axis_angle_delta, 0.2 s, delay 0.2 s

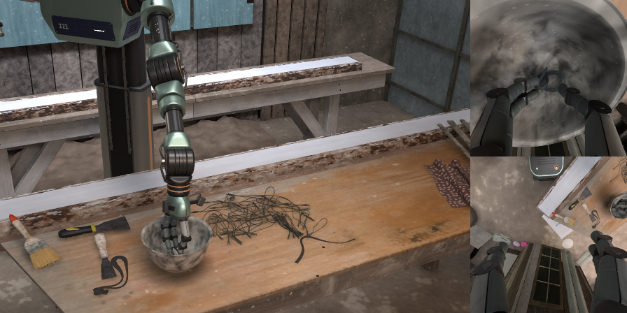R 615 3 595, 0 0 -100, 0 100 0, 126, tips 0 -75 146, 12 74 147, -12 74 147. L 607 546 66, 21 4 -98, 59 79 16, 29, tips 0 23 146, 12 -23 147, -12 -22 147. Camera 1766 1089 987, -85 -28 -45, -33 94 3

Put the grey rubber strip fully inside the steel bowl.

right position: 0.0 0.0 0.0; rotation: 0.60 -0.79 0.12 0.1
left position: -1.0 -0.2 7.1; rotation: -0.53 0.73 -0.43 9.5; gripper: 6.0; thumb: 0.0 1.6 0.0; index: 0.0 -1.6 0.0; middle: 0.0 -1.6 0.0
